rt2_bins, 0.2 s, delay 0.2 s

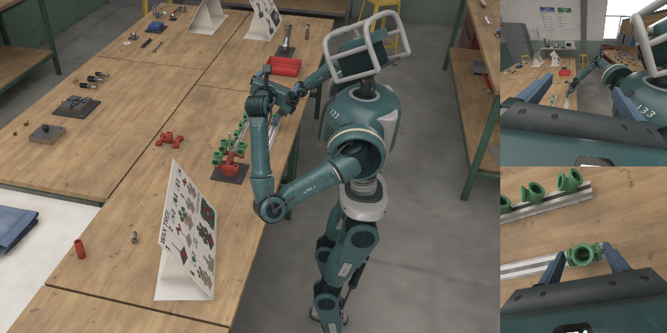R 367 -577 54, 54 -6 -84, -12 -99 -1, 70. L 310 74 587, -20 -98 -7, -95 21 -22, 110. Base. Camera 206 1471 1283, 11 -79 -60, -99 -15 1

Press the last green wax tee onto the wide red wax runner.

0 128 128 128 128 128 128 93 128 128 128 128 128 128 0 128 128 128
